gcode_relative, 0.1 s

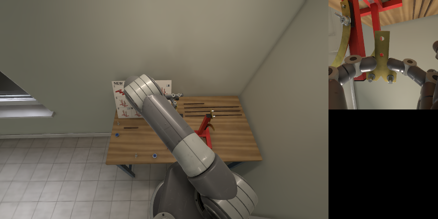R 504 215 235, -1 -91 -42, 98 -9 17, 16, tips 0 -23 159, 30 95 176, 0 16 160, -30 101 174. Base. Camera 10 172 981, 54 12 -83, 22 -98 0

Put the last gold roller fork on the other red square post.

G91 G1 X-14.1 Y-0.1 Z9.0 A-5.2 B2.3 C3.1 S1.5
